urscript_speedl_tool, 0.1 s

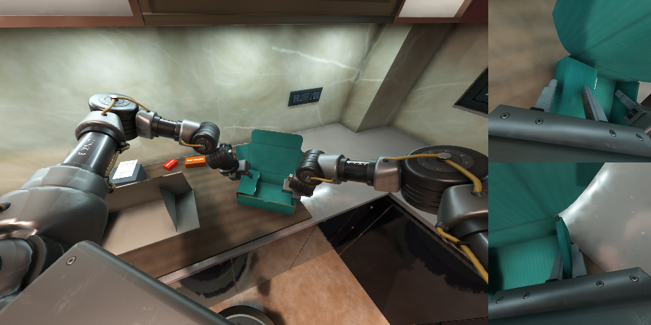R 220 578 452, 14 86 49, 97 -1 -26, 9. L 4 521 493, 41 84 36, 91 -34 -23, 45. Base. Head 22 42. Camera 615, 0 67 75, 100 0 0

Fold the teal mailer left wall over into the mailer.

speedl(in_tool([0.000, 0.000, 0.000, 0.00, 0.00, 0.00]), a=5) # right
rq_move(255) # right
speedl(in_tool([0.001, 0.000, 0.024, 0.54, 0.13, 0.29]), a=5) # left
rq_move(185) # left
set_base([0.000, 0.000, 0.00])
set_head([0.00, 0.00])
